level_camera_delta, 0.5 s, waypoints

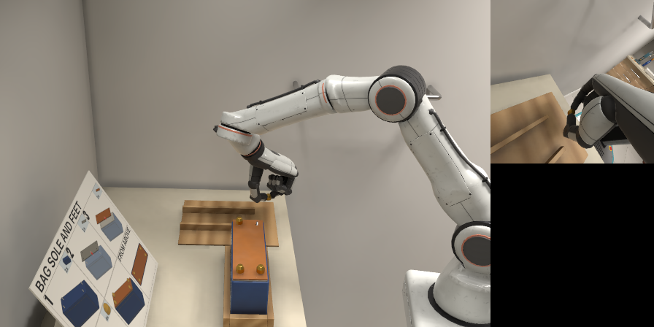R 97 798 1374, -1 100 1, 85 0 53, 2, tips 24 49 154, 26 83 156, 9 64 89, -15 61 80, -31 60 72. Base. Camera 862, 2 45 89, 100 -4 0

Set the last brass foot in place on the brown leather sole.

R495406440500418499498t501507497i501492497m500499500r500501500l501500500 B500500500
